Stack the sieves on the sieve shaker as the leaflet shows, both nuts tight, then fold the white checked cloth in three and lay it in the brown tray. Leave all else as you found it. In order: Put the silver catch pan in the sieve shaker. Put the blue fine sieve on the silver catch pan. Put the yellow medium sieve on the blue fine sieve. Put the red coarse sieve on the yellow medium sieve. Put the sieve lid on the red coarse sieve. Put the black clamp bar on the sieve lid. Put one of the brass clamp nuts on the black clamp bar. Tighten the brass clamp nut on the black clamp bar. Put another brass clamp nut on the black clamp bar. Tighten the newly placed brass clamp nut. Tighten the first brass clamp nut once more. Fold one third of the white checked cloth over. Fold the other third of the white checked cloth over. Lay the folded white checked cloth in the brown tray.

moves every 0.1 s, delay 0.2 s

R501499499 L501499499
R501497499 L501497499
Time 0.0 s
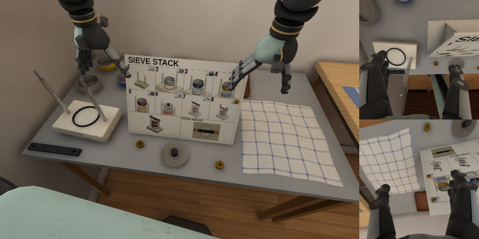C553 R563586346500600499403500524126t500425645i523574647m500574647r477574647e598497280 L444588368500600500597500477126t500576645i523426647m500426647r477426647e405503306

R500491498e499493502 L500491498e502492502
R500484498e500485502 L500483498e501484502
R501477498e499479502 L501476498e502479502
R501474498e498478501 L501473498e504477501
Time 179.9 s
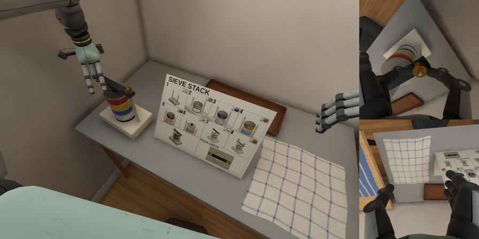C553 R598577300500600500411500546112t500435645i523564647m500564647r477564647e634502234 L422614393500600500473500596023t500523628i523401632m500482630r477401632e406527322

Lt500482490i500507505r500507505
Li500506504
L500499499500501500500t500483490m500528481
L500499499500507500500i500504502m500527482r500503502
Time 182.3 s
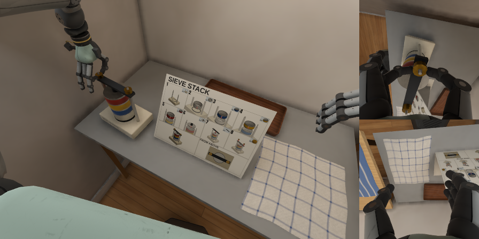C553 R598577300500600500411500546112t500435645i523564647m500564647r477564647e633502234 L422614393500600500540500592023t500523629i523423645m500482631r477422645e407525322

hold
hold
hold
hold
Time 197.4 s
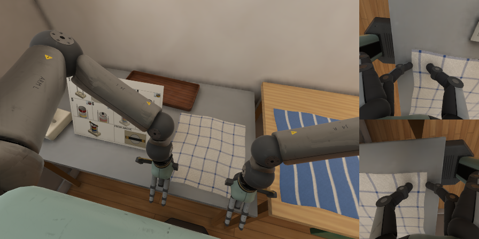C553 R557670290500600501477501403026t500477645i523601630m500521647r477601631e617556292 L491670309500600501524499597027t500524645i523399630m500479646r477399631e437556337

Rt500505500m500495500 Lm500505500
Rt500505500m500495500 Lt500496501m500505500
Rt500505500m500495500 L499502498m500505500
Rt500505500m500495500 Lt500496501m500505500
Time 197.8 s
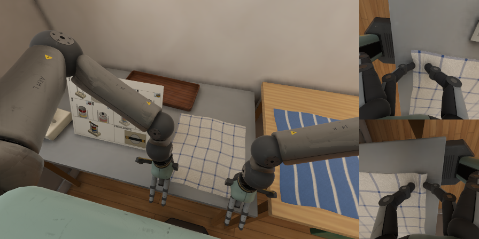C553 R557670291501600501477501403015t500483645i523601630m500515647r477600631e617556292 L491670309500600500524500597018t500520644i523399630m500485647r477399631e437556337

R500502498t500505500m500495500 L499502498t500496500m500505500
Rt500505500m500495500 Lt500495500m500505500
Rt500504500m500495500 L499501498m500505500
R500501499t500504500m500495500 Lt500496500m500505500
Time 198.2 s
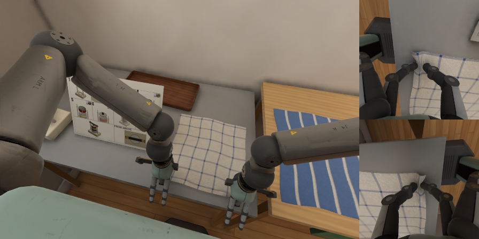C553 R557671291501600501477501403004t500488645i523601630m500509647r477600631e617556292 L491670309501600501524499597009t500517645i523399630m500490647r477399631e437556337

Rt500499500m500494500 Lt500496501m500505500
Rt500504498i500501499m500494497 L499502499m500506500
Rt500509496i500499501m500486493r500499500 Lt500499500m500503499
Rt500515494i500495504m500480489r500496503 L499502499t500493497i500500499m500511495r500500499
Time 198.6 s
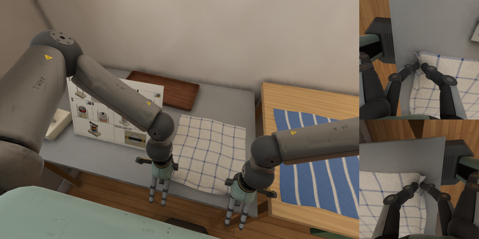C553 R557670290500600501477501403001t500489645i523601630m500508648r477600631e617556292 L491670309500600500524500597001t500513645i523399630m500495647r477399631e437556337

R500501499t500515494i500493506m500479489r500494505 Lt500488495i500503503m500519490r500503502
Ri500493505r500495504 L499501499t500485494i500506505m500522488r500506505
Ri500494505r500497502 Li500507505r500506504
Ri500493504r500497502 Li500507505m500522488r500504503
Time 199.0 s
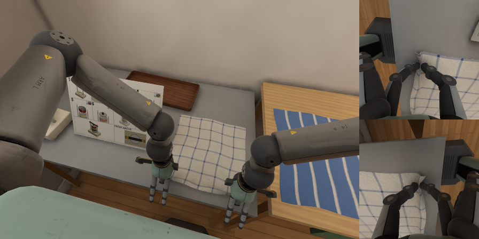C553 R557670291501600501477501403000t500490645i523597634m500507647r477594637e617556292 L491670309500600500524500597000t500513645i523401632m500495647r477402633e437556337

Ri500493504 Li500506504r500503502
Ri500494504r500497502 Li500507504
Ri500493504 Li500507504r500501500
Li500507504
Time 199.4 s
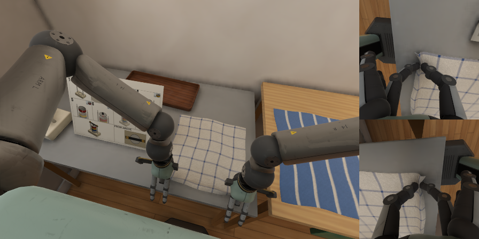C553 R557670290501600501477501403000t500490645i523589639m500507647r477590639e617556292 L491670309500600500524500597000t500512645i523408638m500495647r477410640e437556337

R502494503499500500500i500497501 L500495503i500506503
R505483511i500498501 L502483511i500505503
R508473520499500501500i500497501 L505473520501500502500i500504502
R510468527r500499500 L507469526502500506500i500503501
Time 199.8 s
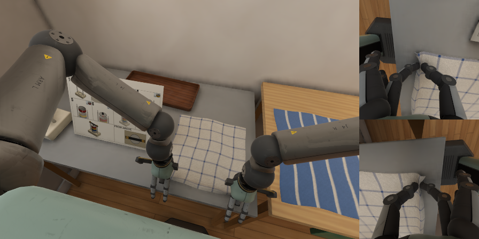C553 R557670291501600500477500403000t500490645i523582644m500507647r477588641e617555292 L491669310500600500524500597000t500512645i523417643m500495648r477416643e437555337

R513470534i500497501 L509471532503500510500
R514478539r500498501e500480497 L511478538503499514500i500502500
R514492541r500496502 L512492540503500516500
R514508540r500495502 L511508539504500516500
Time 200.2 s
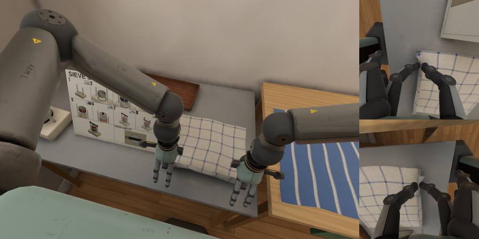C553 R561657303499600499477499403000t500490645i523578645m500507647r477586641e621545288 L494657321492600502524499597000t500512645i523422645m500495648r477417643e441545337

R513521538 L510522536504500515500e558515495
R512529535500500499500r500496502 L508531533504500514500
R511529531r500496502 L506530531504500510500
R509522525 L504522525502500505500
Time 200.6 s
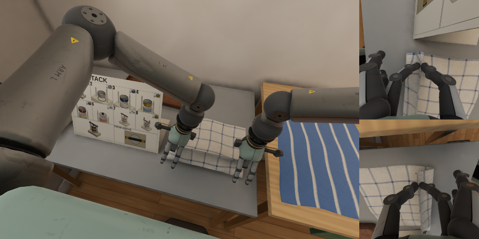C553 R566660320499600499477499403000t500490645i523578645m500507647r477581643e619545290 L499659338470595506523501597000t500512645i523423645m500495648r477417643e463545336

R507514518t500511495i500502499m500482491r500501500 L501514519502501503500t500489495i500497499m500519490r500494496
R504506509t500500498i500512494m500496496r500511494 L498507510t500499498i500488494m500503496r500493495
R503502503t500487500i500518490m500512499r500516491 L497502505501500500500t500511500i500480489m500485499r500487491
R502500501t500483500i500516490m500518500r500521486 L497500503t500515500i500483489m500479499r500482487
